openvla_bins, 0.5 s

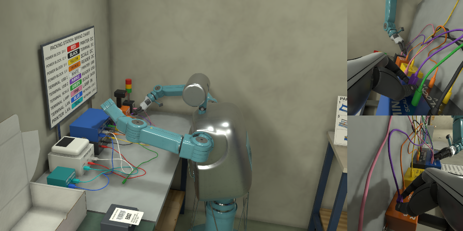R -260 -14 2366, -77 53 36, -20 33 -92, 5, tips 14 33 125, 15 60 126, 7 45 65. L -349 39 2036, -38 65 66, -45 49 -74, 3, tips 21 -35 124, 15 -61 126, 7 -45 62. Base. Camera 974, 4 -92 -40

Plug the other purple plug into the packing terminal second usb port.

128 128 128 128 128 128 0 128 128 128 128 128 128 128 128 128 146 126 124 128 128 128 0 130 128 127 128 128 128 128 128 128 128 128 128
